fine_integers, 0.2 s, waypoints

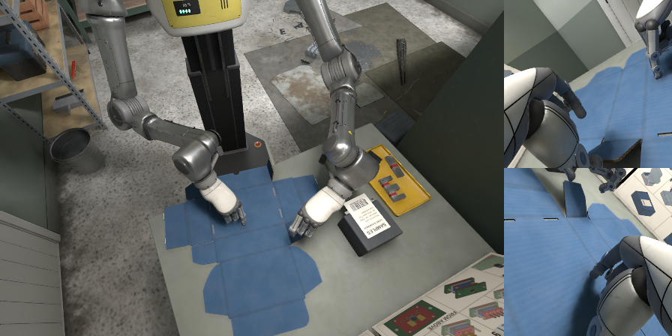R 594 -44 16, 2 1 -100, 85 53 2, 69, tips 9 -10 132, 16 104 136, 7 47 80, -11 44 71. L 706 139 62, 18 -29 -94, -47 81 -34, 33, tips 14 -15 123, 16 -83 124, 7 -47 80, -11 -44 71. Base. Camera 896 -21 766, -51 9 -86, 22 97 -3
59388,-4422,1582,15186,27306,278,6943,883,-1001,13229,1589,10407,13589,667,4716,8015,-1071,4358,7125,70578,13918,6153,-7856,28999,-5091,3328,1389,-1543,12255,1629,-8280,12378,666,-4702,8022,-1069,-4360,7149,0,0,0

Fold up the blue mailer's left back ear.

59205,-4444,992,15220,27365,183,5331,974,-549,13342,1751,9807,13713,711,4694,7980,-1073,4357,7115,71183,7622,6153,-7825,29130,-5004,2652,1514,-2306,12226,1653,-8305,12327,666,-4704,7962,-1069,-4406,7122,8,-36,-9
